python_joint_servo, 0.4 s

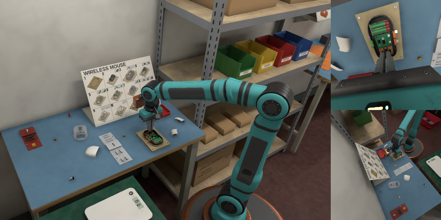R joints -1 -8 119 0 69 26, 557 6 857, 0 0 -100, 43 90 -1, 5. Camera -23 1036 1829, 36 -73 -58, -87 -49 8
arm.servo_j([-0.014, -0.133, 2.068, -0.005, 1.206, 0.461])
arm.gripper.move(0.005)

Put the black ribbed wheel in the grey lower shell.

arm.servo_j([-0.012, -0.129, 2.081, -0.005, 1.187, 0.460])
arm.gripper.move(0.000)
